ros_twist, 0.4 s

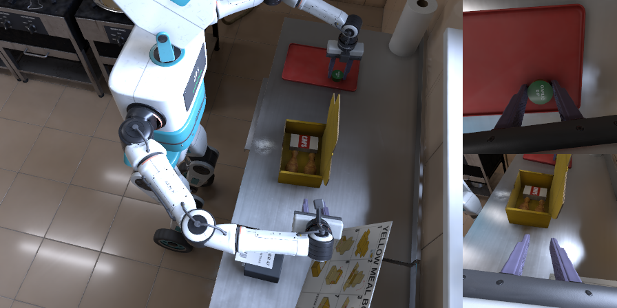R 568 -227 999, -7 71 -70, 100 9 -1, 41. L 581 409 871, 0 0 -100, 100 10 0, 48. Base. Camera 475 -759 2185, -14 47 -87, 97 25 -2

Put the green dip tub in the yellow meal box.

right_twist: {linear: {x: 0.000, y: 0.000, z: 0.000}, angular: {x: 0.00, y: 0.00, z: 0.00}}
right_gripper: {position: 0.041}
left_twist: {linear: {x: 0.001, y: -0.005, z: 0.025}, angular: {x: 0.00, y: 0.00, z: 0.00}}
left_gripper: {position: 0.043}
cmd_vel: {linear: {x: 0.000, y: 0.000}, angular: {z: 0.000}}
